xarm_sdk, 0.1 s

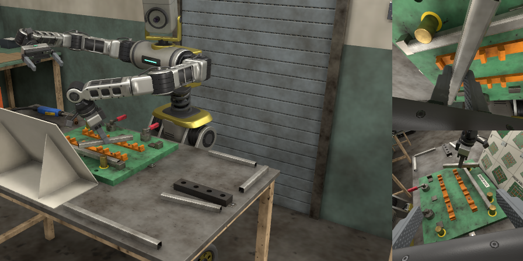R 437 -270 303, 2 91 -42, 100 -2 0, 110. L 460 139 103, -40 15 -91, -36 -93 0, 20. Base. Camera 1321 1393 726, -68 -63 -36, -69 73 2
right.set_servo_cartesian([436.8, -270.3, 303.5, -179.6, -65.0, 88.4])
right.set_gripper_position(850)
left.set_servo_cartesian([459.5, 139.1, 102.6, -180.0, 25.1, -21.0])
left.set_gripper_position(152)
base.move(0.0, 0.0, 0.0)

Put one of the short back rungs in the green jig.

right.set_servo_cartesian([436.6, -270.4, 303.6, -179.7, -65.0, 88.4])
left.set_servo_cartesian([450.5, 86.2, 105.6, -179.9, 25.1, -13.7])
left.set_gripper_position(0)
base.move(-0.1, 0.0, 0.0)
